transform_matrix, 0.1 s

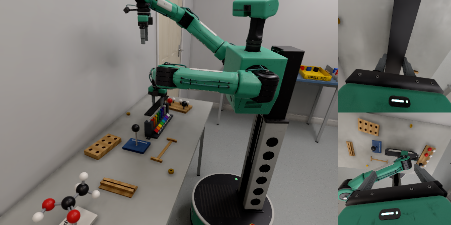R 606 -83 556, 0 0 -100, 0 -100 0, 110. L 543 -141 148, 0 0 -100, -95 30 0, 43. Base. Camera 447 1095 722, 2 -89 -45, -100 -3 2
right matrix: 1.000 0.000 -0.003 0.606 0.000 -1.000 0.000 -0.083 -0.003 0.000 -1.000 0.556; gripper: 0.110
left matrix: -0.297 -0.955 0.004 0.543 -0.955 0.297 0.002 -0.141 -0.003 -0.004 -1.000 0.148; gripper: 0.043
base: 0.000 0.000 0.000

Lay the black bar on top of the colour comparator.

right matrix: 1.000 0.000 -0.002 0.606 0.000 -1.000 -0.001 -0.083 -0.002 0.001 -1.000 0.556
left matrix: -0.297 -0.955 0.004 0.544 -0.955 0.297 0.002 -0.140 -0.003 -0.003 -1.000 0.141; gripper: 0.035
